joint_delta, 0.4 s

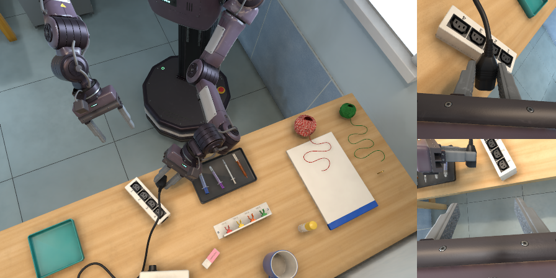R joints 121 20 -116 76 -40 33 125, 637 25 201, 24 54 -81, 68 -69 -26, 78. L joints 47 -15 40 78 -73 -85 -131, 697 186 89, 61 -42 -67, -9 -88 47, 29. Torso joints 596. Camera 896 320 995, -39 -6 -92, -35 93 9

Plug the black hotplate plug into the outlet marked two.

R428510482490636442414500 L376558375587586731392491
